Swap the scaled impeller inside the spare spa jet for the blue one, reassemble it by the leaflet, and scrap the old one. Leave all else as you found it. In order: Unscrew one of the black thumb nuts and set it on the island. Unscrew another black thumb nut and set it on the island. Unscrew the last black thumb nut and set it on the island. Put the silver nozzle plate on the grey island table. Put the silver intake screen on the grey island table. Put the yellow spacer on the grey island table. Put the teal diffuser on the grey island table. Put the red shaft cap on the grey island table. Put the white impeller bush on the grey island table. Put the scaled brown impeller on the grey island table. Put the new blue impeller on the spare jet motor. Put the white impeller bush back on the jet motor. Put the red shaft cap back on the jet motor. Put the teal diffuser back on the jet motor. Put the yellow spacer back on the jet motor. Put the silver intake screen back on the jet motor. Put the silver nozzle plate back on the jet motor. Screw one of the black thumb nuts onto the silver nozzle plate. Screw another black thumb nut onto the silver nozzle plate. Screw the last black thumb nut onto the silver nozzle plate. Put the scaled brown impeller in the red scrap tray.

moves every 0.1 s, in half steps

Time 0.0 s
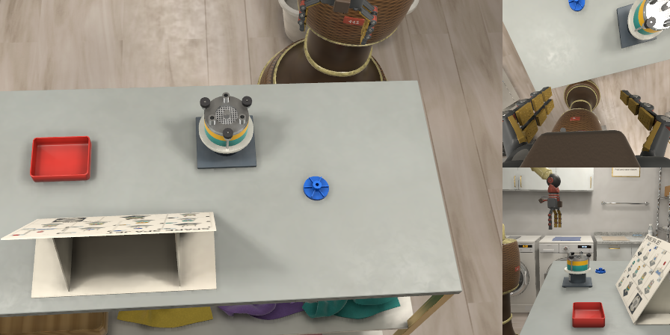C564 R564820494500600500401500513132e591693578

R500498503
B501497500
B504489500
B509478500
B513467500
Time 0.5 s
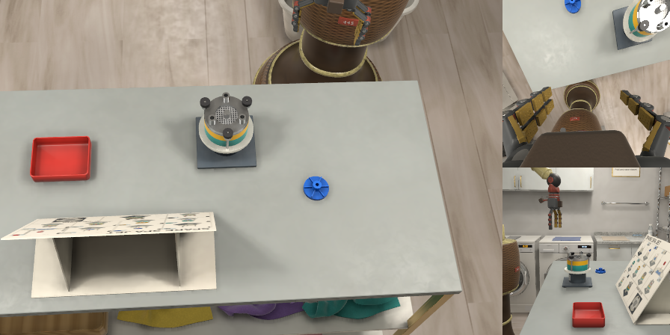C564 R558819493499600500401499513132e586693577

B517457500
B520449500
B522444500
B523441500
B523439500
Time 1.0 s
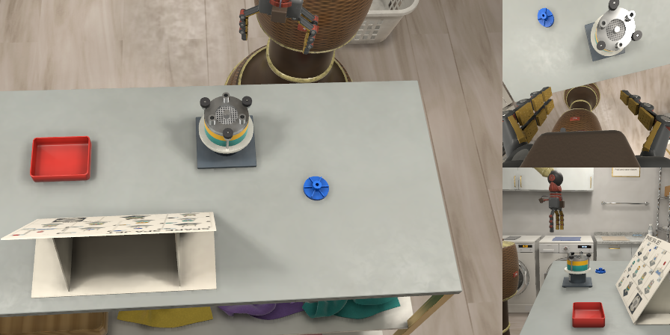C564 R527820485500600500401500513132e557693570

R500496503 B523440500
B522444500
B520449500
B517456500
B513466500
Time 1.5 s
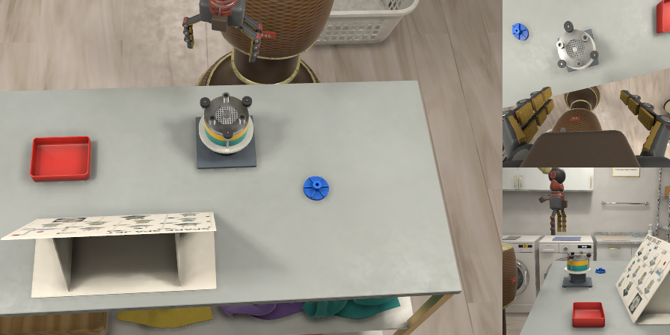C564 R497820478500600500401500513132e527693563

B509477500
B505488500
hold
hold
hold
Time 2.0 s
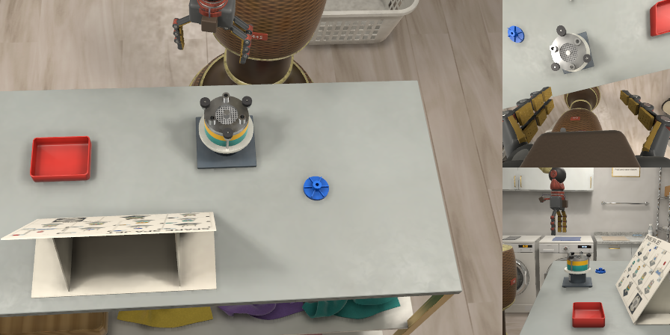C564 R494819477500600500401500512132e520693562

hold
hold
hold
hold
R502496501500502500460
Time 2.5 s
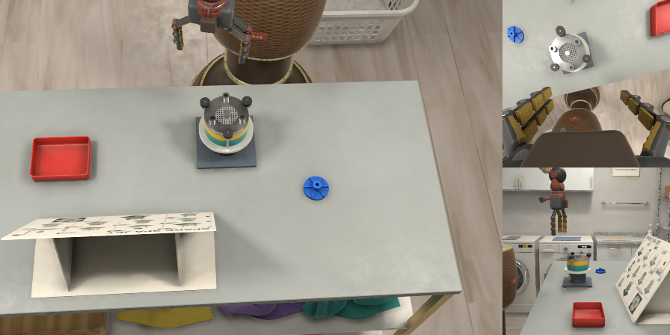C564 R493820477500600500401500513132e520693561

R505498488500508500460
R508498470500514500460
R515498447500518500500
R522500426498518499500
R528502410498518499460
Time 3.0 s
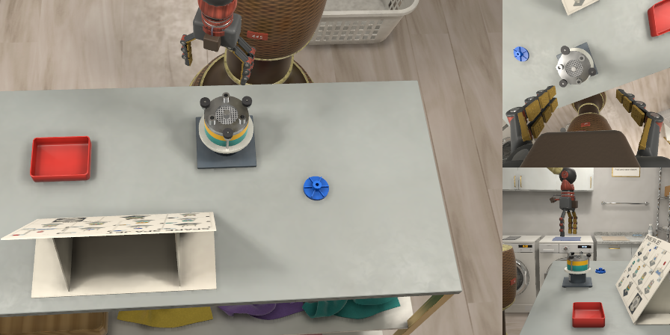C564 R497820463500600501404500527116e520695552

R529504403498518499460
R528508407497520500460
R524512418497520500460
R520520441497518500460
R512528462497518500460
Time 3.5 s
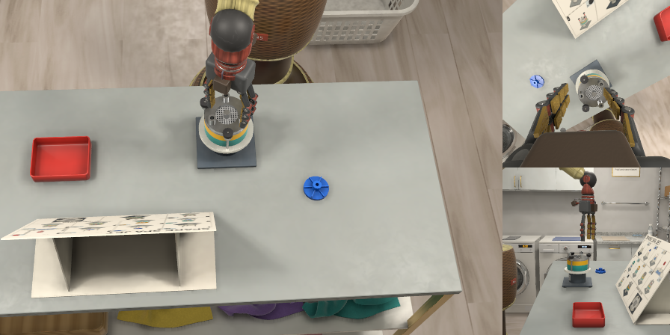C564 R504825441499600501410499544070e520704534

R505528486498518499460
R500522500498516499500
R497512503497510500500
hold
hold
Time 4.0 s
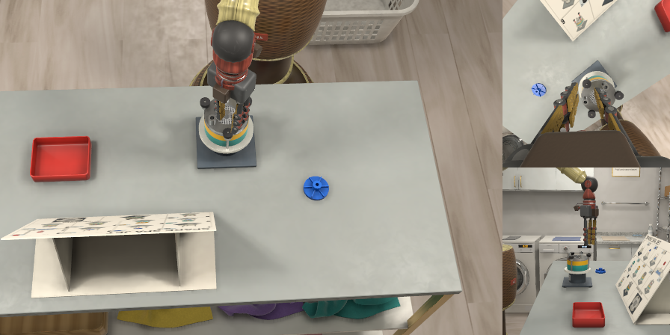C564 R505829440500600500415500553035e520706530

hold
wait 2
R497494503
R496494505
hold
R499496504
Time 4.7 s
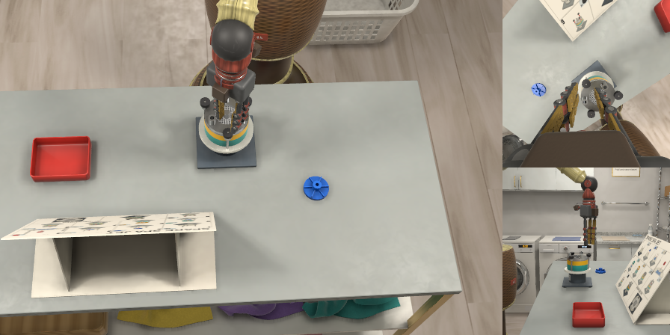C564 R504829440500600500415500553035e520706530

hold
hold
R497518503
R496540502501502498500
R497556500
R497554500
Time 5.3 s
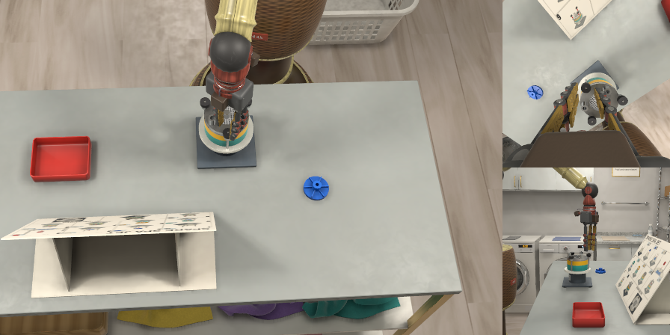C564 R504839440500600501415500553035e519709526

R497542503
R499524504
hold
R500500503
hold
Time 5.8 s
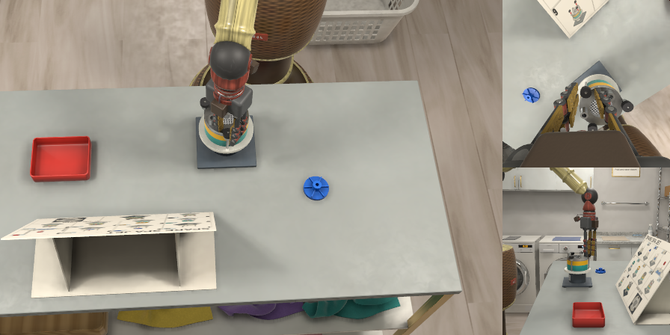C564 R504844440500600500415500553035e518712524

hold
hold
R497496503499500502478
hold
R500496503500498500500
R500498503500490500500
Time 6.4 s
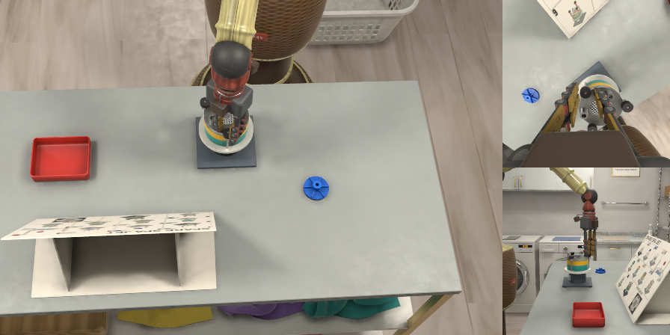C564 R504844440500600500415500553029e518711524

R499498502500454500500
R497496503500414500500
R499496504500394500500
R499496504500390500500
R499496504501390498500
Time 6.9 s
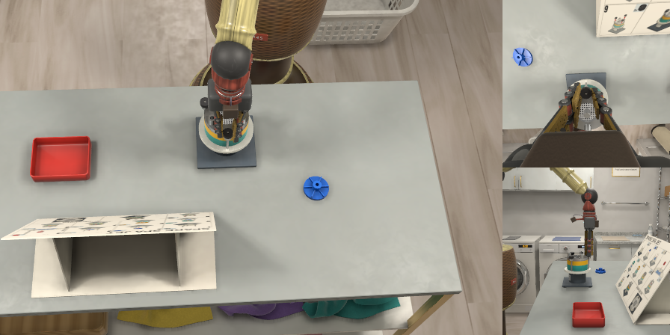C564 R504844439500600500402499481022e518711524

R499496504501390498500
R499496504500390500500
R498496506500390500500
R498496506500392500500
R498496506500392500500
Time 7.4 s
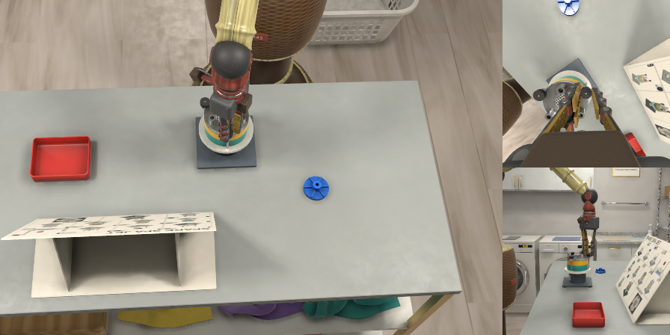C564 R504844439500600500466500406022e518711524

R498496506500390500500
R496496505500390500500
R496496505500390500500
R496496505500390500500
R496496505500390500500
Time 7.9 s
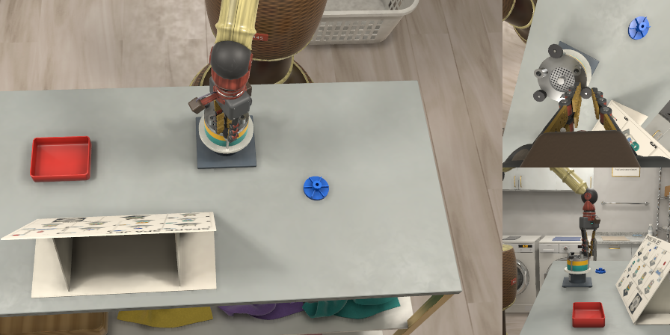C564 R504844440500600500563500423022e518711524

R497496503500398500500
R497496503500436500500
hold
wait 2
R497496503500502500510
hold
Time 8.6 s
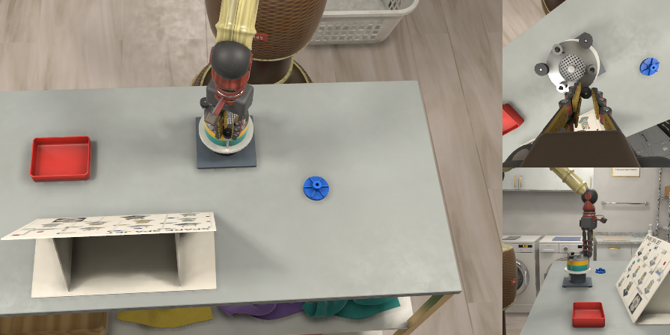C564 R504844440500600500592500461022e518712524

hold
R497496503500510500500
R497496503500552500500
R497496503500596500500
R497498503500614500500
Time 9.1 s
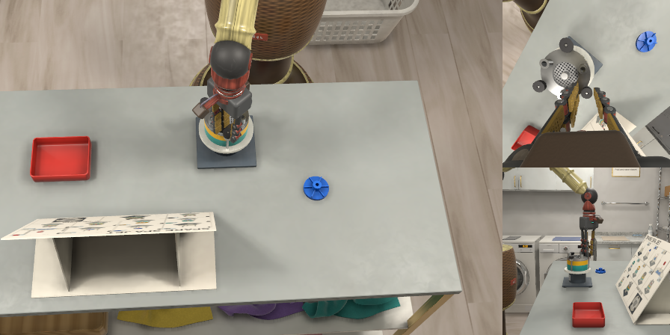C564 R504843440500600500563500423032e518712524

R499498502500618500500
R499496502500620500500
R499496502500618500500
R500496503500618500500
R500496503500620500500
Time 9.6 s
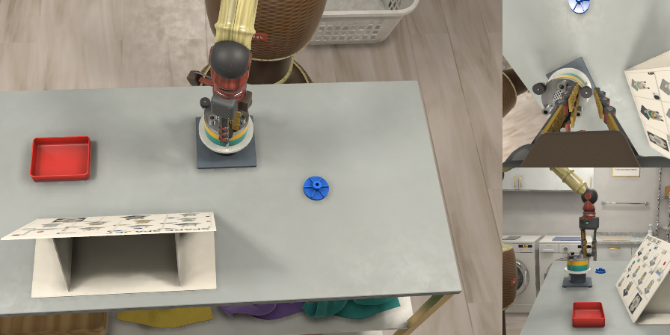C564 R504843440500600500458500409032e518712524

R499496502500620500500
R499498502500618500500
R497498503500618500500
R499498504500618500500
R500496503500618500500
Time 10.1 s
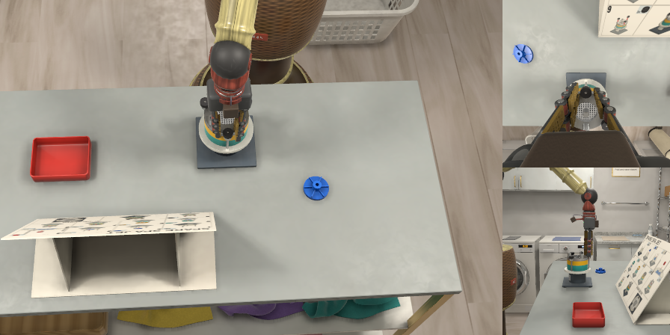C564 R504844440500600500400500498032e518712524

R500496503500618500500
R499496502500620500500
R499496502500620500500
R497496503500618500500
R497496503500618500500
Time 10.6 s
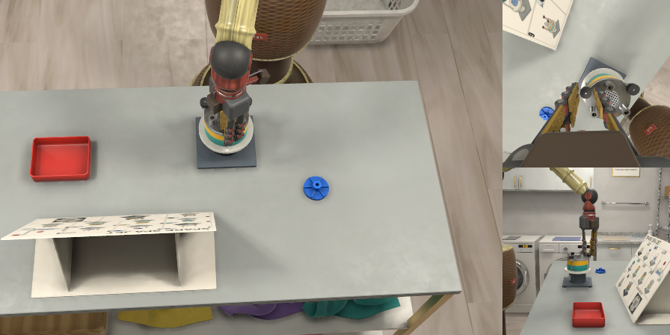C564 R504844440500600500455500589032e518712524

R500496503500618500500
R500498503500618500500
R500498503500620500500
R499496502500620500500
R499496502500618500500
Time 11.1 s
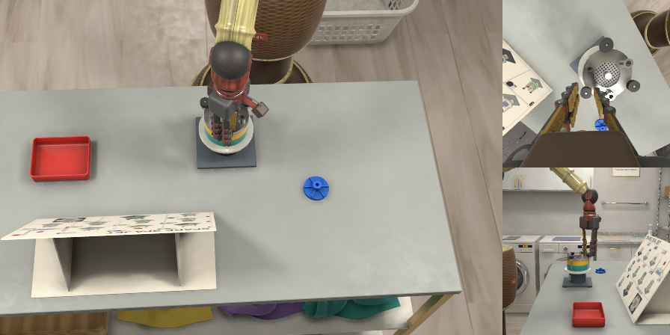C564 R504843440500600501561500579032e518712524

R497496503499618502500
R499498504499618502500
R500496503500610500500
R499496502500570500500
hold
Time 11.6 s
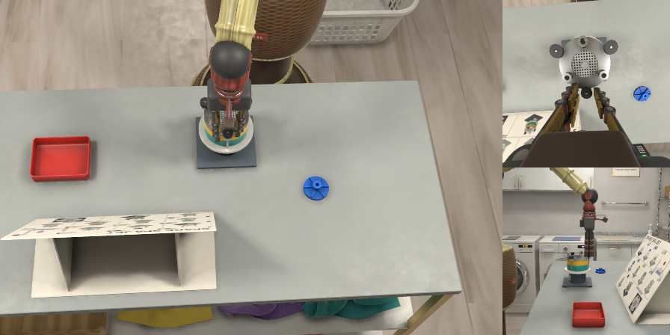C564 R504843440500600500600500505032e518712524

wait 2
R500496503500500500483
hold
R499498502500498500500
R497498503498490499500
R499496504498450499500
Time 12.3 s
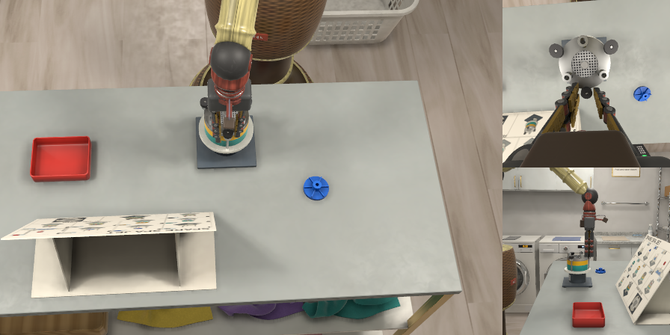C564 R504844440500600500600500508029e518712524

R500496503500406500500
R497496503500384500500
R497496503500380500500
R497496503500380500500
R499496502500382500490
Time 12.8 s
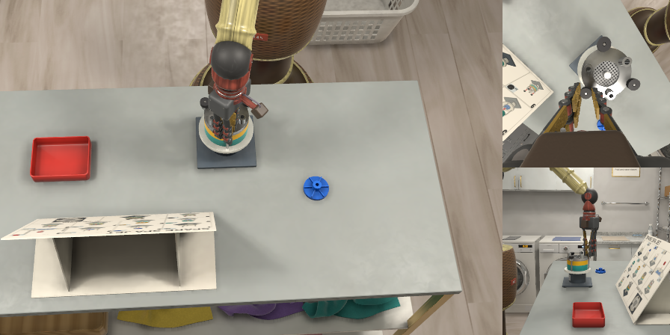C564 R504844440500600500546500589022e518712524

R499496502498382499500
R499496502498380499500
R499496502500380500500
R500496503500382500500
R500496503500382500500
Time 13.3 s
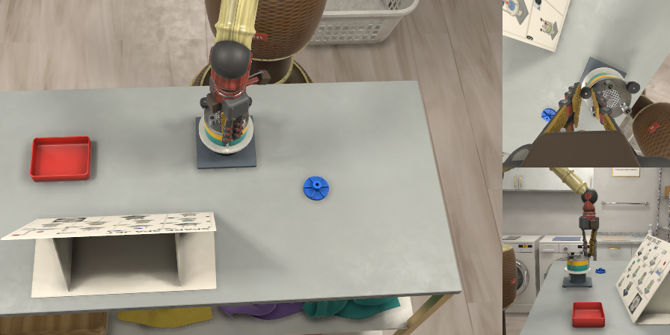C564 R504844440500600500440500580022e518712525

R500496503500380500500
R499496504500380500500
R499496504500382500500
R499494504500382500500
R499494504500380500500
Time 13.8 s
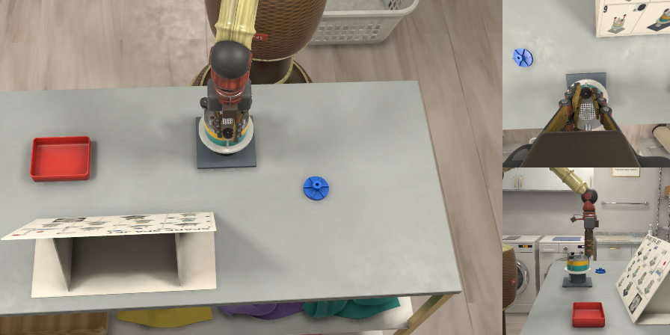C564 R504844439500600500402500481022e518712525

R499494504500380500500
R499494504500382500500
R498494506500382500500
R498494506500380500500
R498494506502380501500
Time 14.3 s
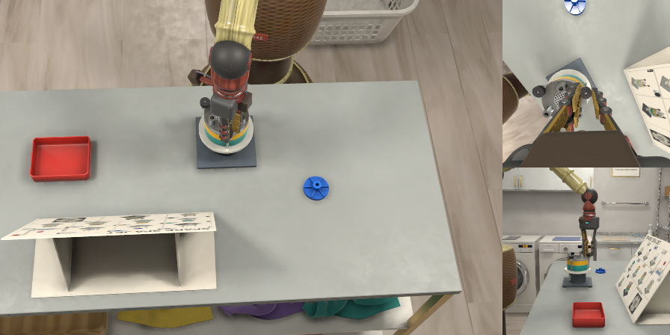C564 R504843439500600500475500403022e518712525

R498494506502382501500
R498494506500382500500
R496494505500380500500
R496494505500380500500
R496494505500390500500
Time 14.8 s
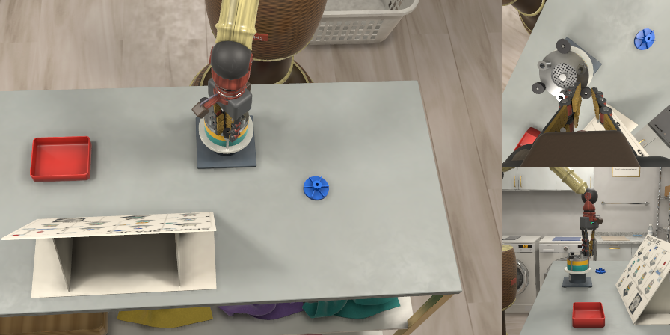C564 R504843440500600500576500435022e518712525

R496494505500432500500
R496494505500476500500
R496494505500496500500
hold
R497496503
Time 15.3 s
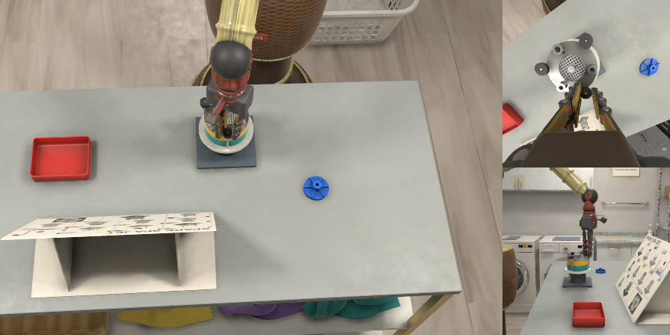C564 R504843440500600500592500462022e518712525

hold
hold
hold
R499498502500500500500
hold
hold
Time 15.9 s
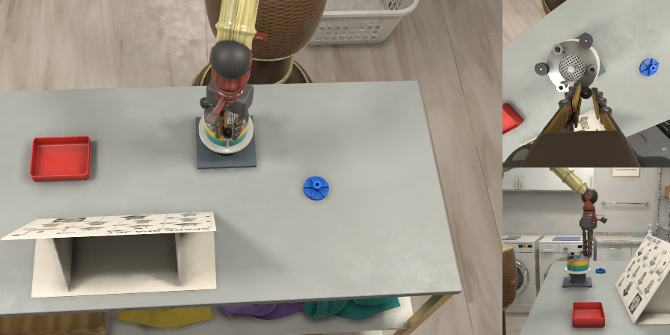C564 R504843440500600500592500462022e518712524

hold
R497496503500500500510
R497496503500502500500
R495496503
R495494503500502500500
R497494503500510500500
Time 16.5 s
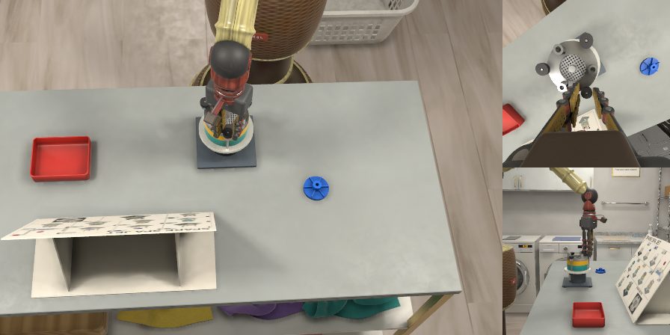C564 R504843440500600500592500460032e518712525

R499496502500550500500
R500498503500594500500
R500498503500616500500
R499496502500618500500
R497496503500618500500
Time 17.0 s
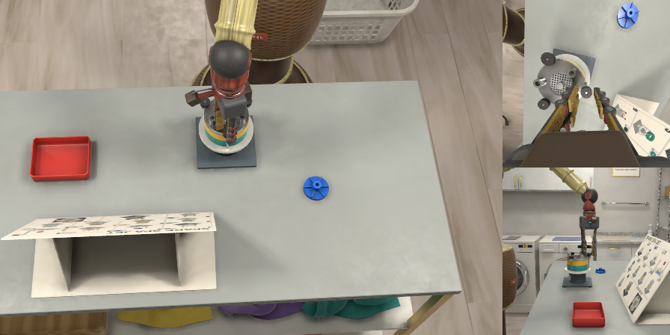C564 R504843440500600500524500403032e518712525

R497498503500620500500
R500498503500620500500
R500496503502618501500
R499496502502618501500
R499496502500618500500
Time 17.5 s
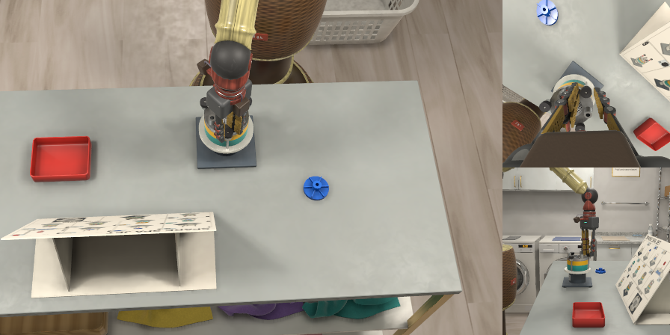C564 R504843440500600500423500436032e518712525

R499498502500618500500
R497496503500620500500
R499496504500620500500
R500496503499618502500
R500498503500618500500
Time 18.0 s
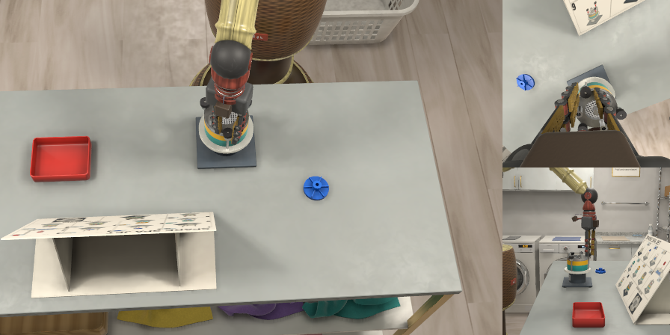C564 R504843440500600500409500542032e518712525

R499496502500618500500
R497496503500618500500
R499496502500618500500
R500498503500620500500
R499498502500620500500
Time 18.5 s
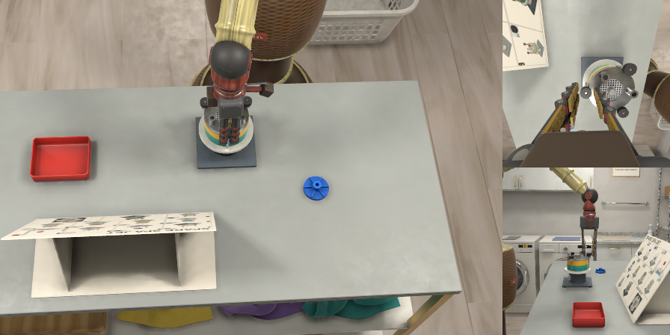C564 R504843440500600501498499600032e518712525

R499496502500618500500
R497496503499618502500
R499496504499618502500
R500496503500618500500
R499496502500620500500
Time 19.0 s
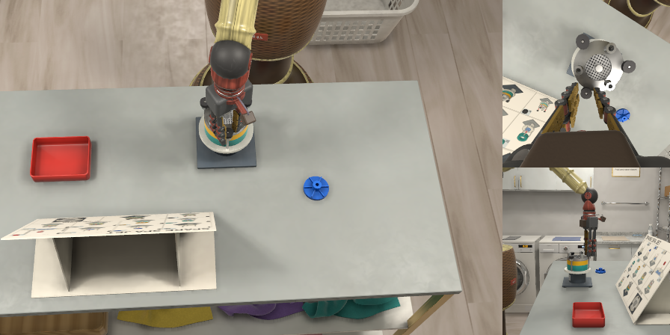C564 R504843440500600500589500546032e518712525

R499498502500612500500
R500498503500568500500
R500496503499524502500
hold
hold
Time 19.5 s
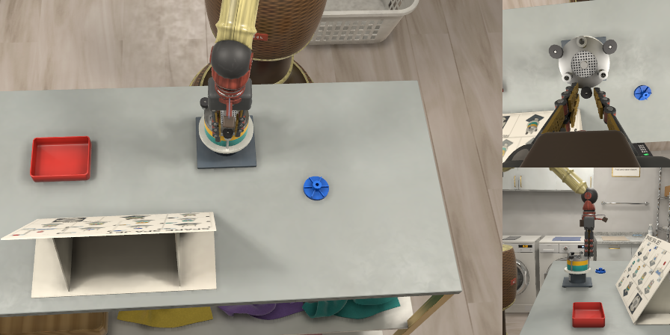C564 R504843440499600500600501505032e519712525

R497498503500498500483
hold
hold
R499496502500490500500
R500496503500448500500
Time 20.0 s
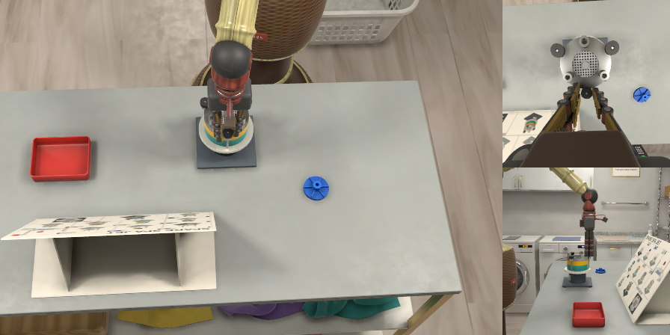C564 R504843440500600500599500513024e519712525

R500496503498406499500
R497496503501386498500
R496496505500380500500
R497496503500380500500
R497496503500380500500
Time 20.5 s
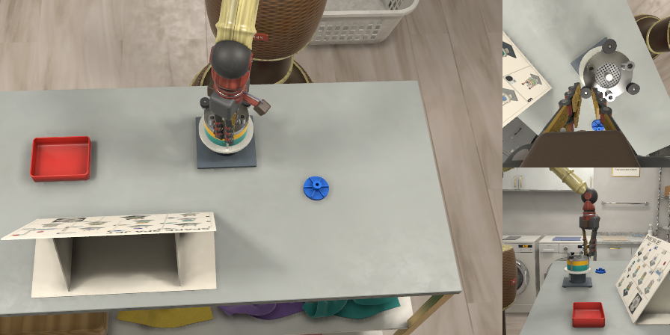C564 R504843440500600500536500593022e518712525

R497496503500380500500
R497496503500382500500
R497496503500382500500
R497496503500380500500
R497496503500380500500
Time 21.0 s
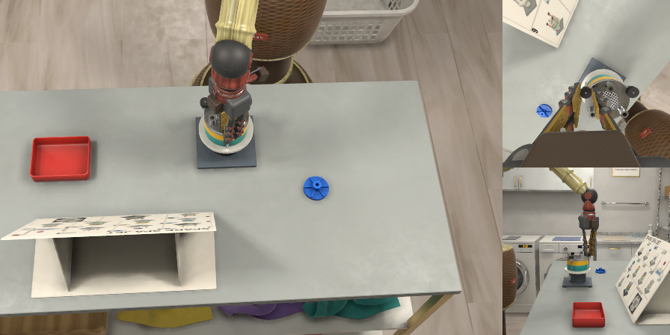C564 R504843440500600500431500572022e518712525

R497494503500382500500
R497494503500382500500
R497494503500380500500
R497494503500380500500
R497494503500382500500
